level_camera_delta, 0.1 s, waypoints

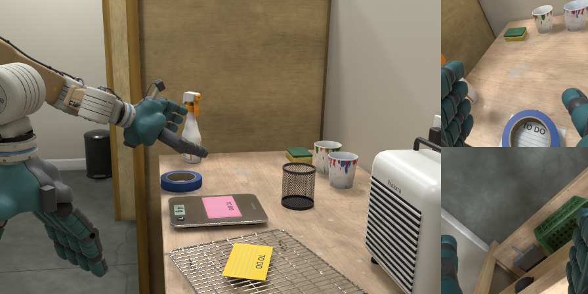R -274 366 618, -1 100 1, 61 0 80, 156, tips 0 -96 181, 43 93 184, 14 93 184, -14 93 184, -43 93 184. L -95 320 1260, 72 41 57, 49 28 -82, 131, tips 0 81 180, 43 -76 184, 14 -76 184, -14 -76 184, -43 -76 184. Camera 463, 0 27 96, 100 0 0

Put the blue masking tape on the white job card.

done
